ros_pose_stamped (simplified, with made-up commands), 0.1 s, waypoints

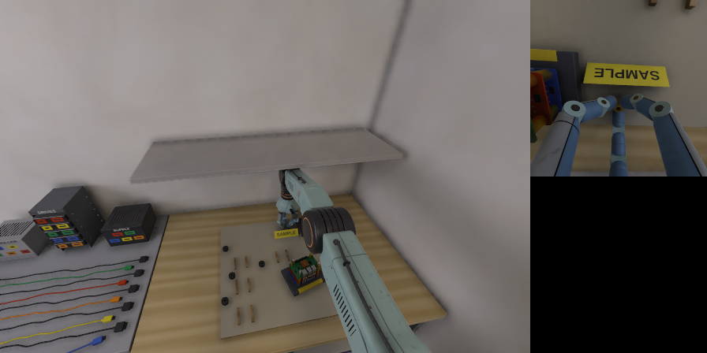R 681 -5 30, -9 2 -100, 44 90 -2, 8, tips 0 -11 146, 10 5 146, -12 7 146. Base. Camera 56 195 734, 81 -14 -56, -17 -99 0
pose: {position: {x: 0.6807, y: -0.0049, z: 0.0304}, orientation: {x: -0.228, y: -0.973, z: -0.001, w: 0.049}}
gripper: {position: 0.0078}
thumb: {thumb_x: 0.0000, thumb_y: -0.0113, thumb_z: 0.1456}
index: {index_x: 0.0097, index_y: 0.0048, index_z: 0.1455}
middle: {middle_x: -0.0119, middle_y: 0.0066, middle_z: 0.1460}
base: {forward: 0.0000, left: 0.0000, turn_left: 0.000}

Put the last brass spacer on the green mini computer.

pose: {position: {x: 0.6808, y: -0.0048, z: 0.0314}, orientation: {x: -0.225, y: -0.972, z: 0.060, w: 0.025}}
gripper: {position: 0.0000}
thumb: {thumb_x: 0.0000, thumb_y: -0.0083, thumb_z: 0.1440}
index: {index_x: 0.0049, index_y: 0.0028, index_z: 0.1432}
middle: {middle_x: -0.0069, middle_y: 0.0039, middle_z: 0.1435}
base: {forward: 0.0007, left: -0.0005, turn_left: 0.000}
